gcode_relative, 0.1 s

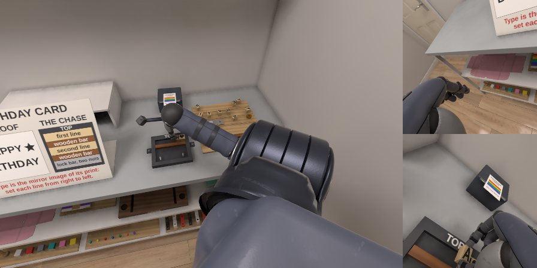R 461 -470 62, 1 1 -100, 65 -76 0, 11, tips 15 28 124, 15 64 125, 7 45 62, -10 43 55, -22 42 51. L 611 228 99, 0 0 -100, -100 0 0, 96, tips 15 12 123, 21 -106 124, 4 -106 125, -13 -107 122, -28 -104 102. Base. Head -60 48. Camera 89 -68 654, 33 -58 -75, -87 -50 0

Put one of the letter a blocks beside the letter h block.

T1 G91 G1 X-0.6 Y-0.3 Z-1.3 A0.0 B0.0 C0.0 S0.0
